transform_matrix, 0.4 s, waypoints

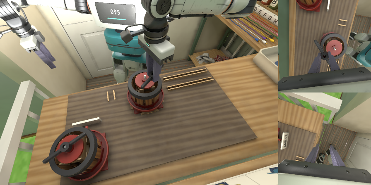R 398 -301 219, 0 0 -100, -78 -62 0, 46. L 416 248 281, 1 1 -100, -69 -72 -1, 29. Base. Camera 737 302 664, -51 -19 -84, -27 96 -5
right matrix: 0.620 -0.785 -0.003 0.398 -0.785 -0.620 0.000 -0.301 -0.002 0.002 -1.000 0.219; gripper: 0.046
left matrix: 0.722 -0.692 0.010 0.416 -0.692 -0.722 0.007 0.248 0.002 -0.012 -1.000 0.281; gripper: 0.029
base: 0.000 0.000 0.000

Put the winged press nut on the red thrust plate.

right matrix: 0.619 -0.785 -0.003 0.398 -0.785 -0.619 0.001 -0.301 -0.002 0.002 -1.000 0.219
left matrix: 0.779 -0.626 0.003 0.381 -0.626 -0.779 -0.002 0.206 0.003 0.000 -1.000 0.253; gripper: 0.019
